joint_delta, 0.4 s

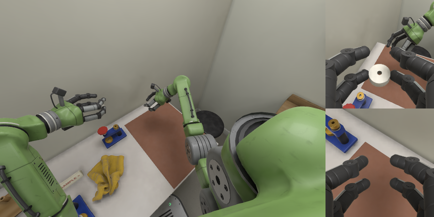R joints 19 -14 84 36 75 -106 58, 601 -198 1068, 44 55 -71, 78 -63 0, 28, tips 18 -22 147, 18 22 146, -18 22 147, -18 -22 147. L joints 4 -32 86 86 85 -109 91, 510 34 1283, 54 -74 -41, -81 -59 0, 27, tips 18 21 147, 18 -21 147, -18 -22 147, -18 22 146. Torso joints 806. Base. Head -27 50. Camera 101 -34 1648, 57 -29 -77, -45 -89 0

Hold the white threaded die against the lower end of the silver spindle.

R500500500500500500500501t500500500i500500500m500500500r500500500 L500500500500500500500501t500500500i500500500m500510498r500490497
